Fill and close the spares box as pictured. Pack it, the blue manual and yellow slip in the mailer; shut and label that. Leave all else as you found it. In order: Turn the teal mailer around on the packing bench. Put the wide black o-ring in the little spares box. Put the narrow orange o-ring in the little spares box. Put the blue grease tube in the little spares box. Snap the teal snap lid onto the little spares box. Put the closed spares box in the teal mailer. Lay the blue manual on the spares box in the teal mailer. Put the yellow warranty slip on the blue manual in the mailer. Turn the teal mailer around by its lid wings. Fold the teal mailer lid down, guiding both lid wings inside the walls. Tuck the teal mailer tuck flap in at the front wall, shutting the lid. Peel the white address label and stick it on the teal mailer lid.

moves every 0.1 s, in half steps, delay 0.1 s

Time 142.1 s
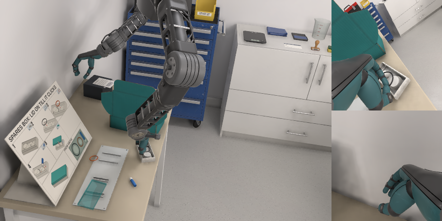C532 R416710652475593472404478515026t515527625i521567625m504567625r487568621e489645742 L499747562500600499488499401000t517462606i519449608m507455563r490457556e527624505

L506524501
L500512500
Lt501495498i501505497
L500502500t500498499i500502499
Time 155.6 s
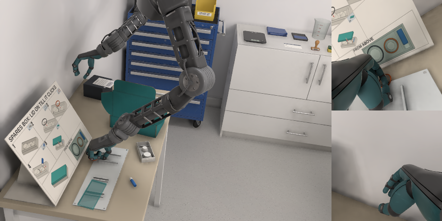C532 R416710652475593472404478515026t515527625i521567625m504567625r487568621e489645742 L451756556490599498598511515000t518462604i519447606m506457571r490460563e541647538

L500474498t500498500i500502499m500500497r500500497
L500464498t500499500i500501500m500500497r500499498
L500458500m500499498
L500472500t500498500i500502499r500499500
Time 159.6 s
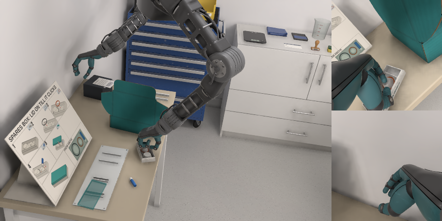C532 R417710652475593472404478515026t515527625i521567625m504567625r487568621e489645742 L502752575500600500595500470004t517467606i518439608m507457572r490460565e561628533

hold
L500498500
L501484496500496500500
L502470487498492502500t500506500i499494499
L503470473498484509500t500507501i499494500
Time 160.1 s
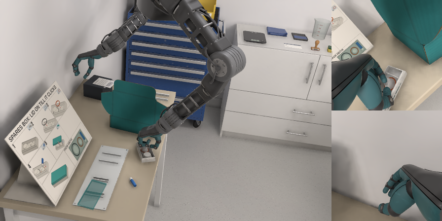C532 R417710652475593472404478515026t515527625i521567625m504567625r487568621e489645742 L502750575500600500596500472004t517467606i518439608m507457574r490460566e562627533

L500476457498474513500
L495482452501468514500t500502500i500498500
L488486447502468512500
L486494446504468509500
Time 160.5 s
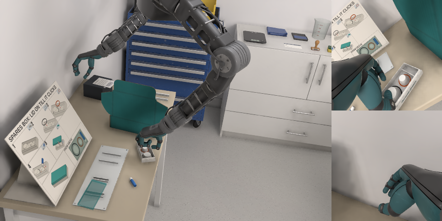C532 R417710652475593472404478515026t515527625i521567625m504567625r487568621e489645742 L502745566491600499599509491014t517473607i517433608m507457574r490460566e564622530

L485502442503466506500
L487510439502466502500
L489512437502466498500
L488512435501466494500
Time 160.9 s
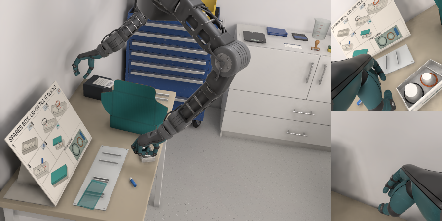C532 R417710652475593472404478515026t515527625i521567625m504567625r487568621e489645742 L498745553489599499598511516014t517473606i517432608m507457574r490460566e564622530

L490512435501466492500
L492508434501466492500
L492502432501466492500
L492496432502466491500
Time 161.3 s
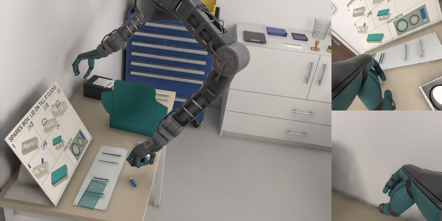C532 R417710652475593472404478515026t515527625i521567625m504567625r487568621e489645742 L496747539495600498591506541014t517473606i517432608m507457574r490460566e565623532

L490490437504470491500
L495492460503482493500
hold
L500500500
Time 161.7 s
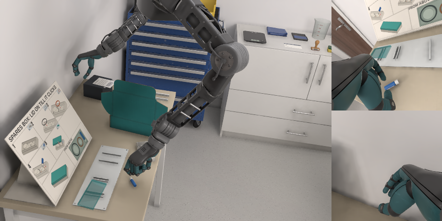C532 R416710652475593472404478515026t515527625i521567625m504567625r487568621e489645742 L495746528500600501583500556014t517473606i517432608m507457574r490460566e563622528

hold
L498502498
L487516498500504500500
L477532494500510500500
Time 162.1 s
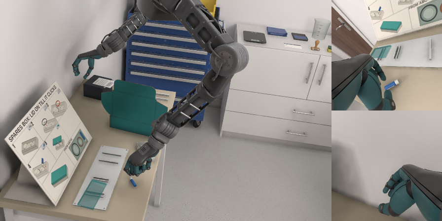C532 R417710652475593472404478515026t515527625i521567625m504567625r487568621e489645742 L495747528500600500583500556014t517473606i517432608m507457574r490460566e563622528

L470538493500510500500
L477536496500510500500
L487530496
L496524499e487520506
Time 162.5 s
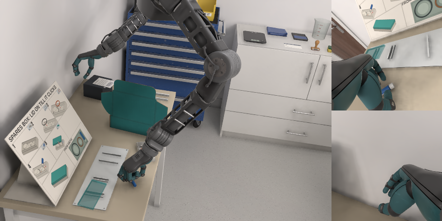C532 R417710652475593472404478515026t515527625i521567625m504567625r487568621e489645742 L489754527500600500587500549014t517473606i517432608m507457574r490460566e558629530

L500522500
L500520500
hold
L502510502t500496501i500503502
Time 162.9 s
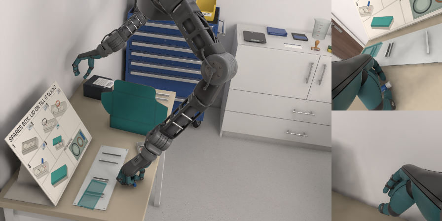C532 R417710652475593472404478515026t515527625i521567625m504567625r487568621e489645742 L489758526500600500587500549013t517473605i518433606m507457574r490460566e557632532

hold
hold
Lt501497501i500503502
Li500503502
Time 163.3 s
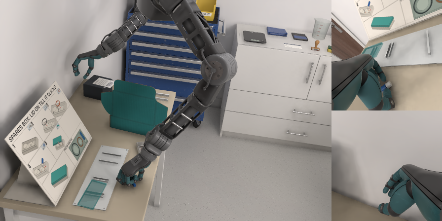C532 R416710652475593472404478515026t515527625i521567625m504567625r487568621e489645742 L488758526499600500587501549009t517470606i518436606m507457574r490460566e557632532

Li500504501
Lt500498500i500504501
Lt500497500
Lt500497501i500503502
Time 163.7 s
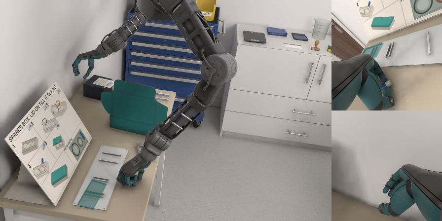C532 R416710652475593472404478515026t515527625i521567625m504567625r487568621e489645742 L488758526499600500587501549004t518467606i518439606m507457574r490460566e557632532

Lt500497501i500503502
Li500503502
Lt500502500i500499501
Lt500500499i500501500m500500499
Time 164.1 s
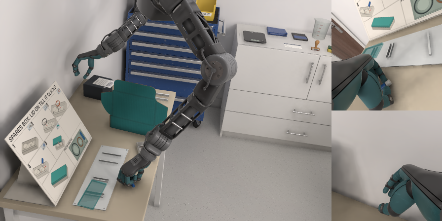C532 R416710652475593472404478515026t515527625i521567625m504567625r487568621e489645742 L488757526499600500587501549001t517465606i518441607m507457574r490460566e557632532

Lt501498498i501503499m500500497r500500497
Lt501496498i501505499
L507502507m500500497r500500497
L507492507t500496499m500500497r500500497
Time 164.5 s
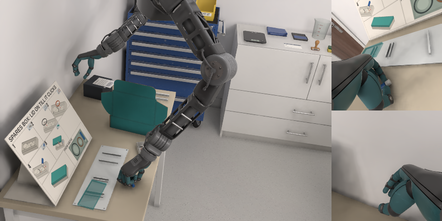C532 R416710652475593472404478515026t515527625i521567625m504567625r487568621e489645742 L488758526499600500587501550000t518465604i519442605m507457571r490460563e557633532

L505482503m500500497
L500474498t500495499i500504499m500500497r500500497
L497464496m500500497r500499497
L500460500
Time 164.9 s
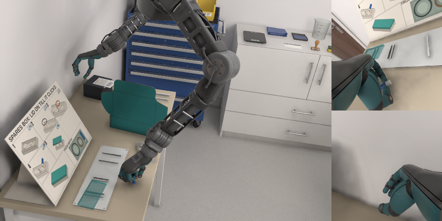C532 R417710652475593472404478515026t515527625i521567625m504567625r487568621e489645742 L489754526500600500587500550000t517464605i518442607m507457568r490460560e558629530

L500474500t501495498i501506498m500500497r500499498
hold
Lm500499498r500499498
hold
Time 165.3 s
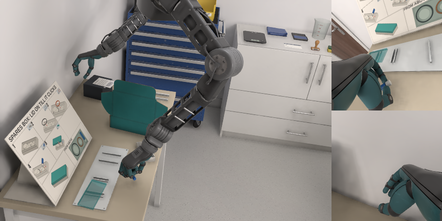C532 R417710652475593472404478515026t515527625i521567625m504567625r487568621e489645742 L489749526500600500587500549000t517464606i518442607m507457564r490458557e559625526

L501498506500504500500
L507492537498516498500e503492495
L513486571495530497500e505488495
L518486586495538497500e506488497
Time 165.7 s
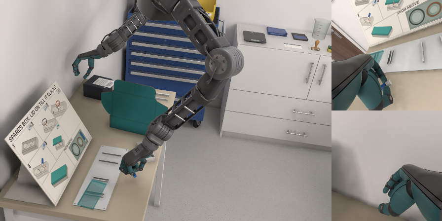C532 R417710652475593472404478515026t515527625i521567625m504567625r487568621e489645742 L490748532501600499591500542000t517464606i518442607m507456564r490458556e559624526

L520486586497540496500e506490497
L523488581500538498500e503492495
L524492577502538498500
L525494571504538497500
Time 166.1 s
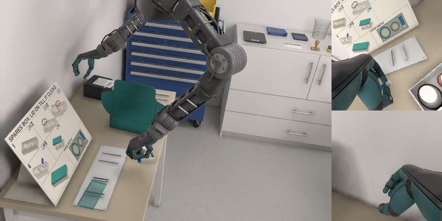C532 R417710652475593472404478515026t515527625i521567625m504567625r487568621e489645742 L495745550502600496599499515000t517464606i518442607m507456564r490458556e560622525

L524494565506538499500
L525496557508538499500
L523498549508540499500
L520498541508538499500
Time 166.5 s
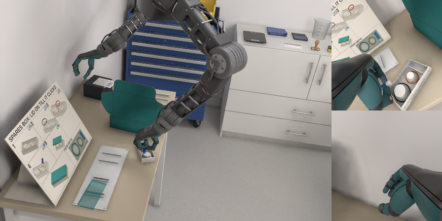C532 R417710652475593472404478515026t515527625i521567625m504567625r487568621e489645742 L500744563503600499599497486000t517464606i518442607m507456564r490458556e560621524

L521498535509538496500
L517496527511538494500
L510496521511536494500
L507496517513536494500
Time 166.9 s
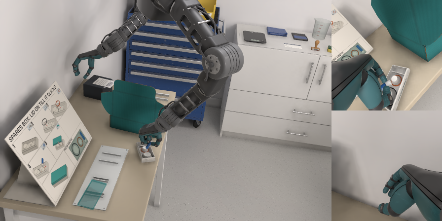C532 R417710652475593472404478515026t515527625i521567625m504567625r487568621e489645742 L504743571506600505591497458000t517464606i518442608m507456564r490458556e556620519

L505496515513536494500
L500496510513536492500
L497498507512536490500
L492498501510534490500
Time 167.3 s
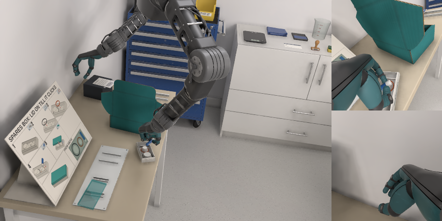C532 R417710652475593472404478515026t515527625i521567625m504567625r487568621e489645742 L506742574513599511576497435000t517464606i518442608m507456564r490458556e544620510

L492498501510530490500
L488500502512530490500e433506480
L485502505514532487500e448512493
L477504508511534484500e451520501
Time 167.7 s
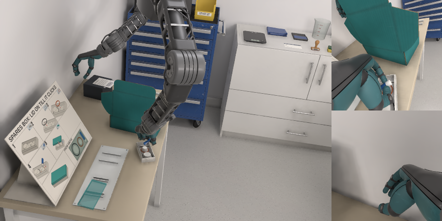C532 R417710652475593472404478515026t515527625i521567625m504567625r487568621e489645742 L504742575523596514558498418000t517464606i518442608m507456564r490458556e527621503

L469506510511534484500e452528507
L464510515511532482500e450538515
L459512522511532480500t501495498i501506496m500499499r500499500e446546526
L463510519507524484500
